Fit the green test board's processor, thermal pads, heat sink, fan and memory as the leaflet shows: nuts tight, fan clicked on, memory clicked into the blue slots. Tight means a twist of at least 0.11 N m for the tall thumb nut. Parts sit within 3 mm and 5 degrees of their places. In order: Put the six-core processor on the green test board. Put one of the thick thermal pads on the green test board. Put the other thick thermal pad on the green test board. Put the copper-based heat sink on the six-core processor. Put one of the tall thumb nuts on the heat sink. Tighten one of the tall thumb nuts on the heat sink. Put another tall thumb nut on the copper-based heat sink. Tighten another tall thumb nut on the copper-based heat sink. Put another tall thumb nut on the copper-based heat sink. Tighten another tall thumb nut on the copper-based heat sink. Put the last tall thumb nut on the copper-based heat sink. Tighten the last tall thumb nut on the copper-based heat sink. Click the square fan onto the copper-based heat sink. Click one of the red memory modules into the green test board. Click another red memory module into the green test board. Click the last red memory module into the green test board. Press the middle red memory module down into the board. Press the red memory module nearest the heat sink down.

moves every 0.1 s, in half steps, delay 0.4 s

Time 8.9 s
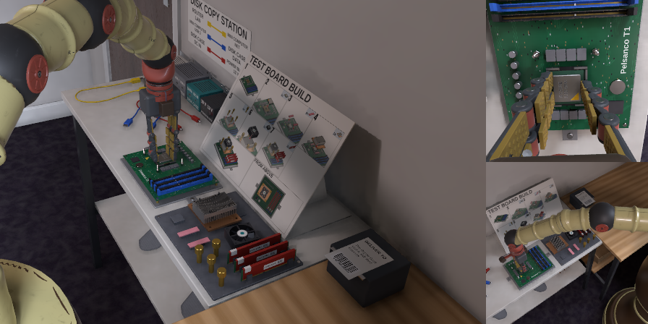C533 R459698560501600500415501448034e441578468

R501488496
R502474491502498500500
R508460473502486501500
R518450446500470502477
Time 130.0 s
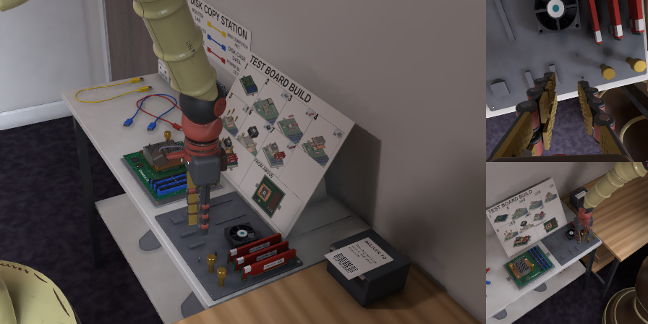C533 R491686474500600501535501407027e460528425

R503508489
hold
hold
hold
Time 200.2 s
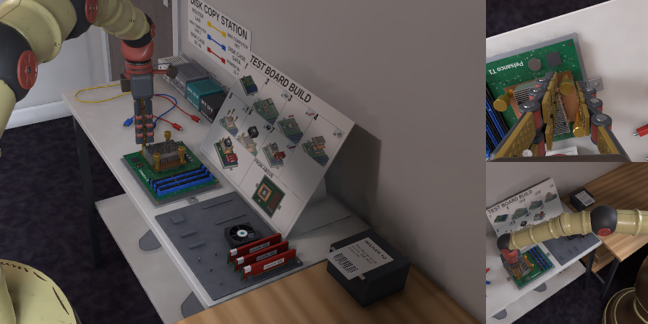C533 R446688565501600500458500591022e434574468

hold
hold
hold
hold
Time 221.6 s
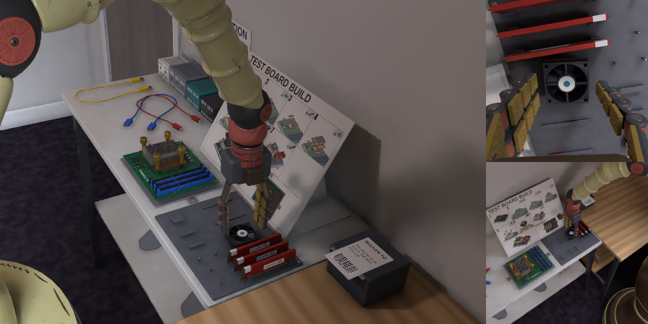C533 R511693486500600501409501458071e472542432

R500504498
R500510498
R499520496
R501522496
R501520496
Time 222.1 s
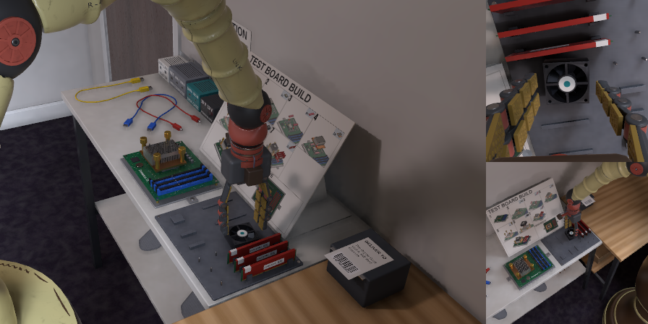C533 R512694486500600501409501458071e472542432

R501512498
hold
hold
hold
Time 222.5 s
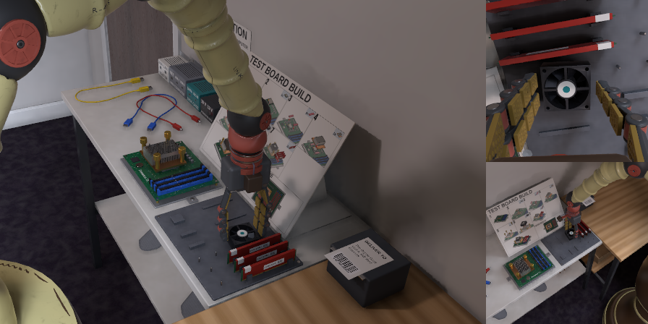C533 R512698486500600500409500458071e473545433

R500496498500500500477
hold
hold
hold
hold
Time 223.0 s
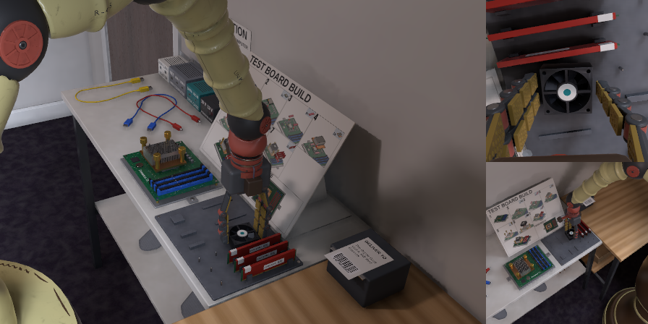C533 R512700486500600501409501458071e473546434

hold
hold
hold
hold
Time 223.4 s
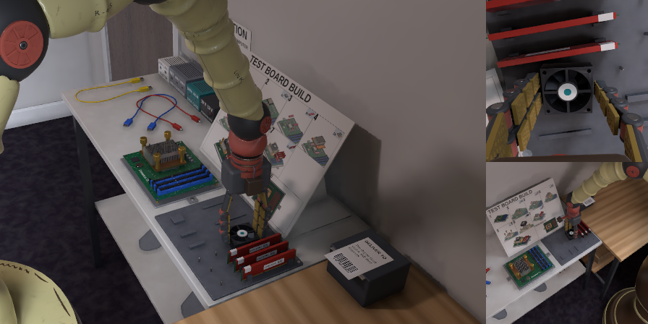C533 R512700486500600500409500458062e473547434

hold
R498486499
R493472506500498500500
R480458526
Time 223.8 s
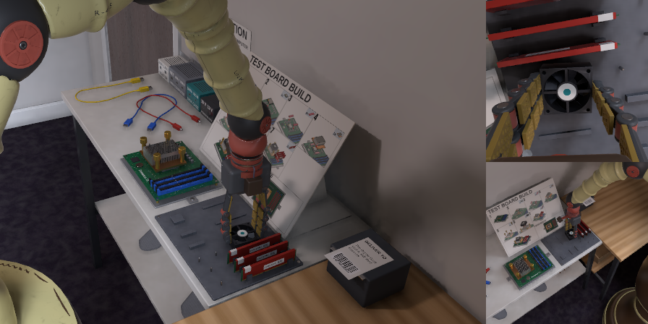C533 R512700486500600500409501458058e473547434

R466452545500498500500
R452460565500496500500
R444470575
R438478581500496500500
R437476586500496500500
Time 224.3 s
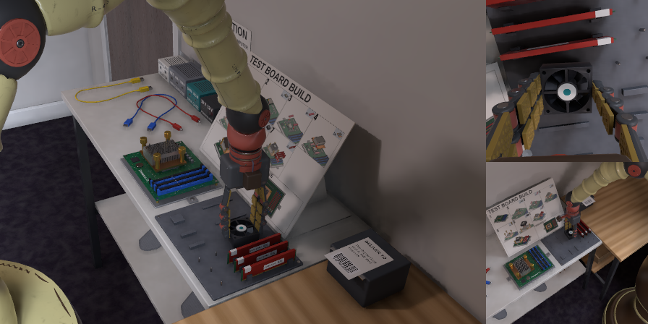C533 R510696488500600501410501457058e471544434

R435476586500496502500
R435476588502496501500
R435478588502496501500
R435476588502494501500
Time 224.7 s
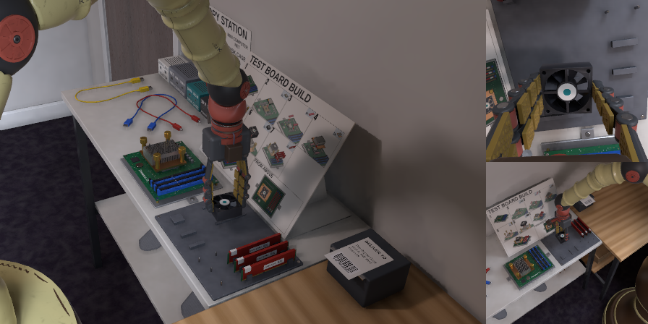C533 R500689503501600500410501455058e464543440

R435476588
R435476588502496500500
R433478589500496500500
R435478588502496501500
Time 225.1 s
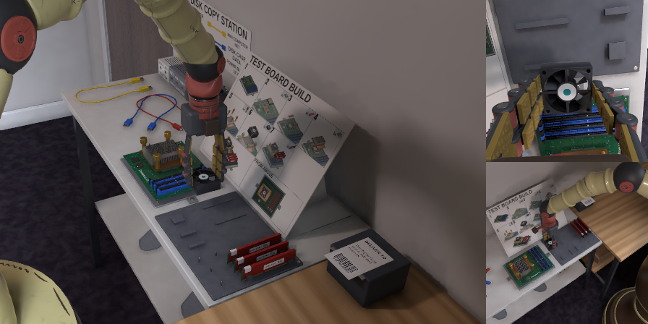C533 R487686521501600500412500453058e456547447

R439478585502496501500
R442484576502496501500
R450500564502496500500
R462516546
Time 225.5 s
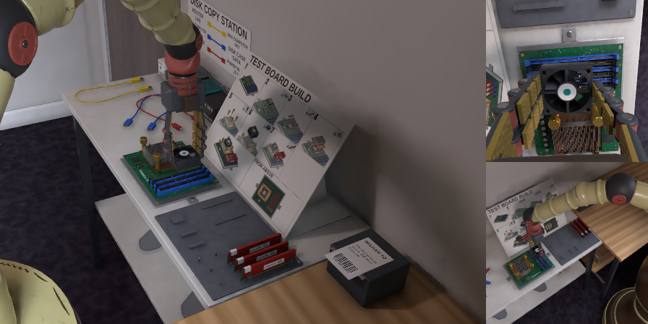C533 R473682539501600499413500450058e448553455

R478522526
R492518508502498501500
R500510498
R501504494
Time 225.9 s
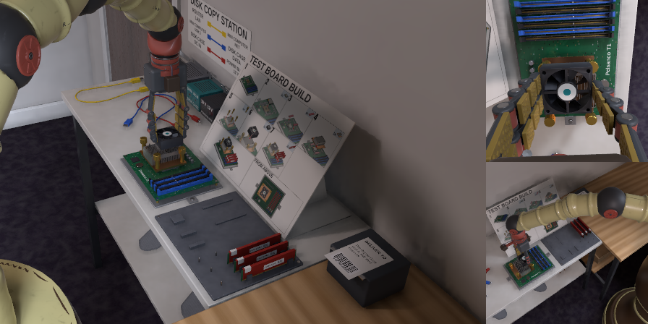C533 R462680556500600500415500448058e442563463

hold
hold
R500496498
hold
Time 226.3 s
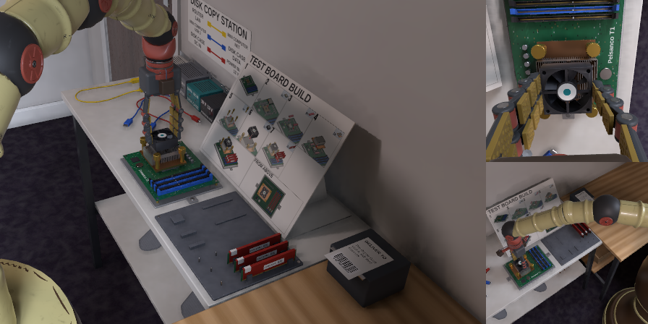C533 R459684560500600500415500447058e441568465

hold
hold
R499498496
R499502496
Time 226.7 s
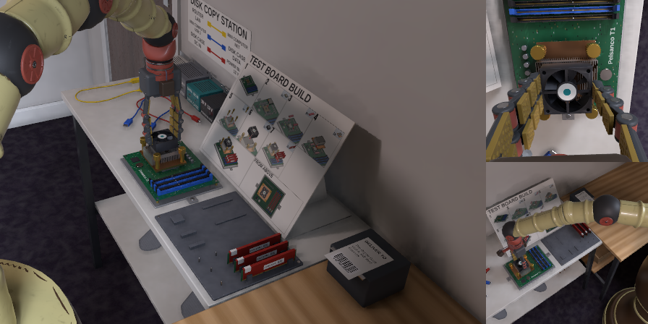C533 R459685560500600500415500447058e441569465

R499506496
R499506496
R499506496
R499506496
R499506494
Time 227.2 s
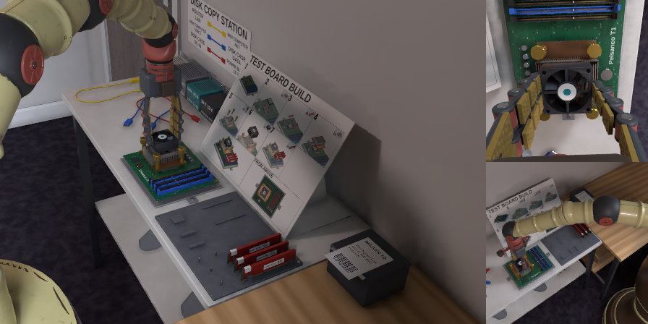C533 R459685560500600500415500447058e441569465

R499510494
R498514492
R500518492
R500522490
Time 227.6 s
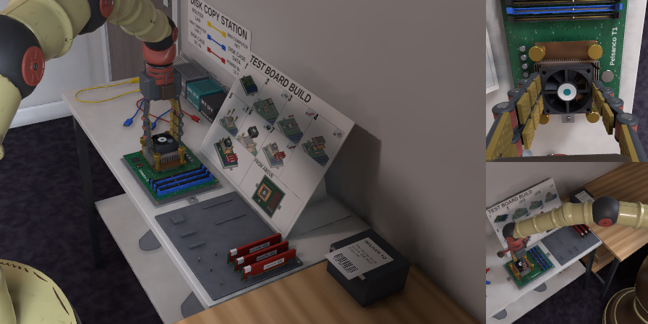C533 R459687560500600500415500447058e441570466

R500524490
hold
hold
hold
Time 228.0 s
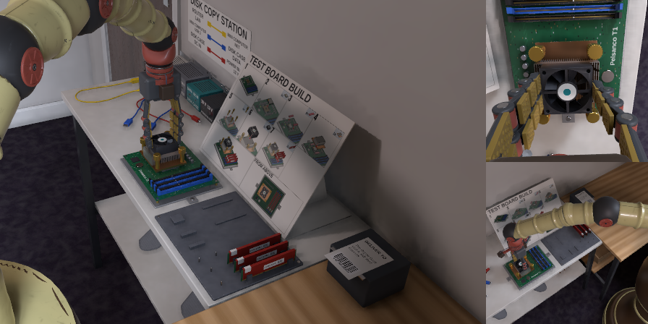C533 R459687559500600501415501447058e441571466

R500520492
R500516492
R501510494
R501506494
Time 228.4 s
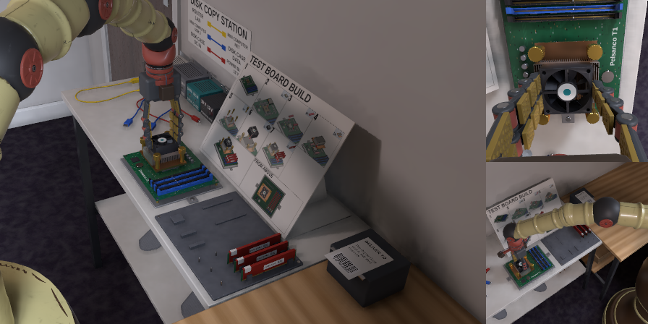C533 R459687559500600501415500447058e441571466

R499502496
R501496496
R501492498
R501490498
hold
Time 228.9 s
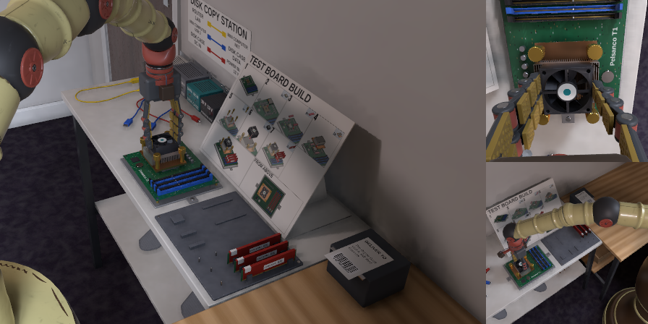C533 R459687559500600501415500447058e441571466

hold
R499494496500500500500
hold
hold
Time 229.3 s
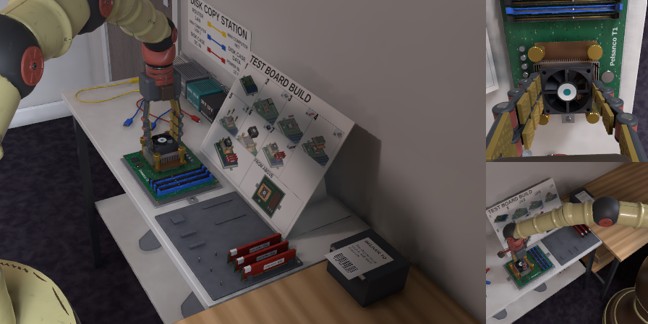C533 R459687559500600501415500447058e441570466

hold
R499494496500500500511
hold
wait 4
R501494496
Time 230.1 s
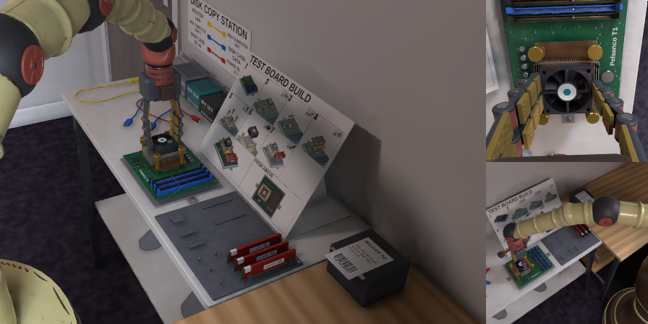C533 R459687559500600501415501447058e441570466

R502482493
R507466488500496500460
R524458465500482500460
R542462438498468500460
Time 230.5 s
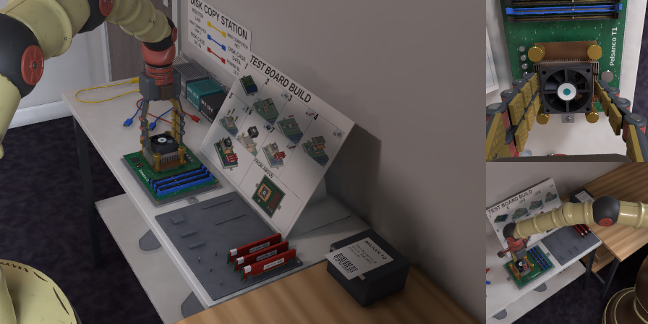C533 R459687559500600501415500447070e441570466

R558476416498458500500
R562492409498454500500
R567504403498450500460
R567508403500448500460
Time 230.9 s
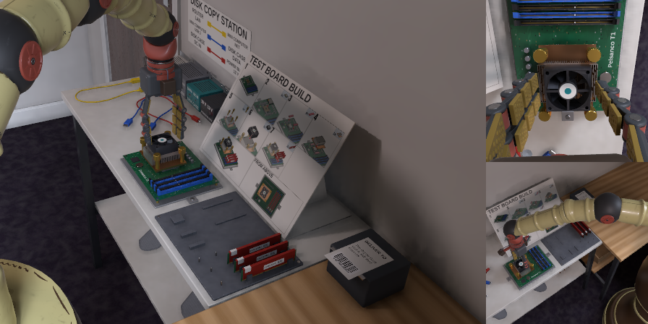C533 R461683557500600501418500443070e442565463

R567508403500448500468
R567508403498448499500
R569508403498448499500
R568510401498448499500
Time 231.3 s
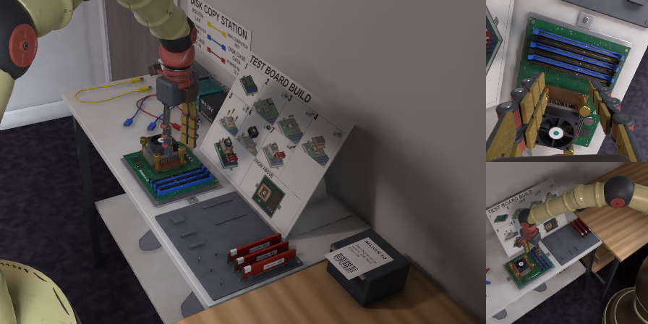C533 R473681540500600500440500420049e448552455

R568508401500448500500
R566508401500448500500
R567508403500450498500
R563508406498450499500
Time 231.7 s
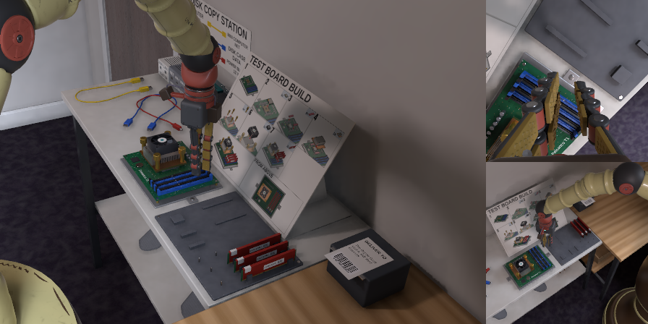C533 R487683521500600500472500404017e456545446

R558508418498454499500
R551506430500460500500
R542506438500466500500
R539506441500470498500
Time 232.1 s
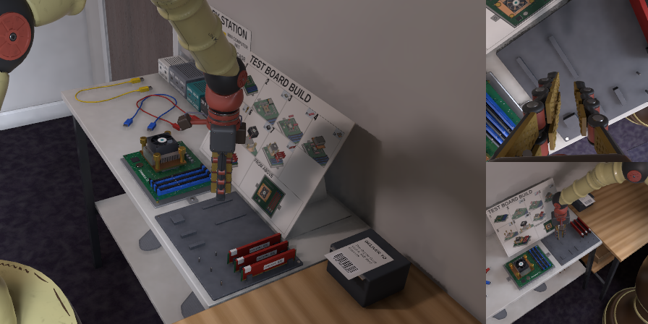C533 R500686502500600501508501400017e464541437

R536508446500472498500
R533512449500474498500
R526514463500482500500
R515514476500490500500
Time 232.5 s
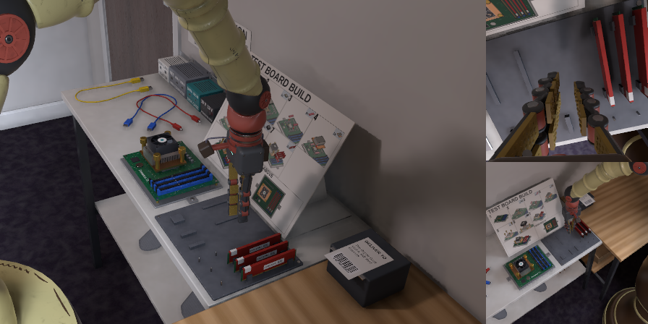C533 R511688487500600501536501407017e471539430

hold
R501500496500498498500
hold
hold
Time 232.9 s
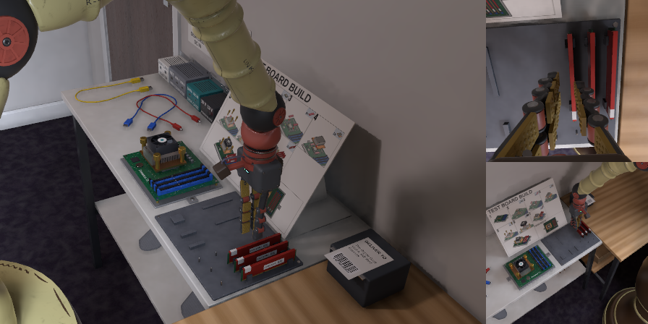C533 R518691478500600501551500414017e475539426

R499508496
R498520499
R498526499
R500520500500500500500
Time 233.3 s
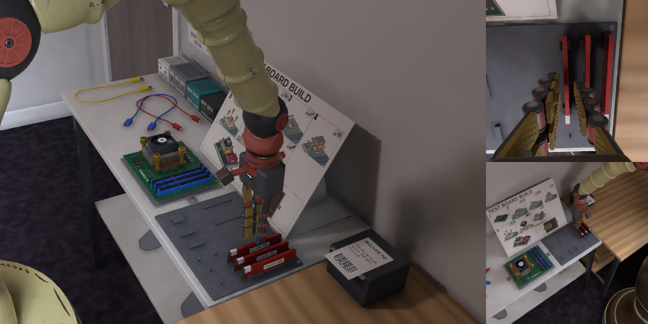C533 R519692477501600500553500415017e476540426

R499510496
hold
hold
R500496498500500500483
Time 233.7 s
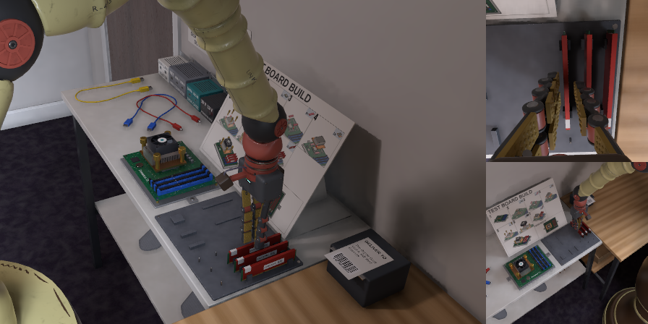C533 R519696477501600500553500415017e477543428

hold
hold
hold
hold
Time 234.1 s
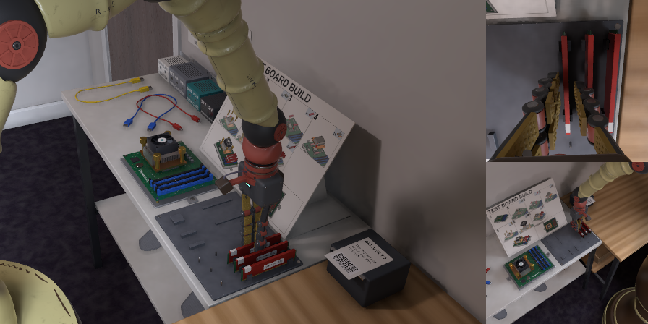C533 R518697477500600500553500415017e477544428

hold
hold
hold
hold
